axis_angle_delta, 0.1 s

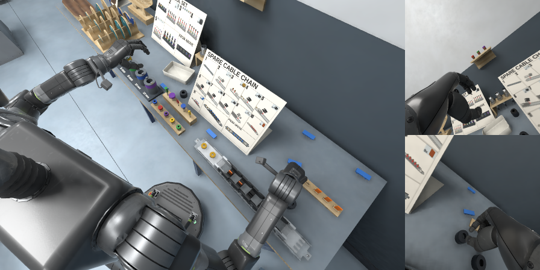R 384 -465 89, 4 -1 -100, 93 -36 4, 2, tips 15 35 124, 16 59 125, 6 43 74, -10 40 66, -21 39 60. L 469 199 330, 68 -19 -71, -68 19 -71, 41, tips 15 -19 124, 24 -75 125, 6 -74 125, -10 -40 66, -22 -39 59. Base. Camera 73 -308 817, 39 25 -88, 49 -87 -3

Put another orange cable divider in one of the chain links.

right position: 1.5 -5.1 -0.5; rotation: 0.06 0.21 0.97 0.5; gripper: 0.2; thumb: 0.0 0.0 0.0; index: 0.0 0.0 0.0; middle: 0.0 0.0 0.0; ring: 0.0 0.0 0.0; little: 0.1 0.0 0.0
left position: 0.0 0.0 0.0; gripper: 4.1; thumb: 0.0 0.0 0.0; middle: 0.0 -0.1 0.0; ring: 0.0 0.0 -0.1; little: 0.0 0.0 0.0
base: 0.0 0.0 0.0
